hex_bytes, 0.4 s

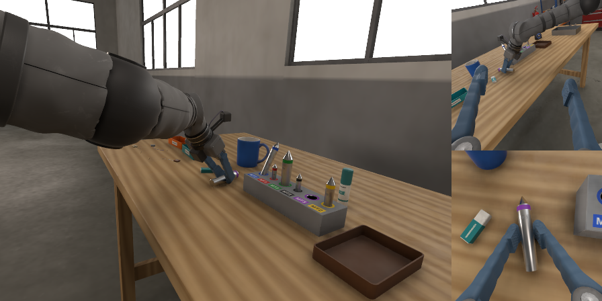R 10 266 746, 41 78 46, 75 0 -67, 22. L -446 84 725, 95 13 -30, -33 37 -87, 124. Camera 286, 1 25 97, 100 -5 0

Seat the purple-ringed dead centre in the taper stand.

82282B75F800800800FFA800800800800800800000
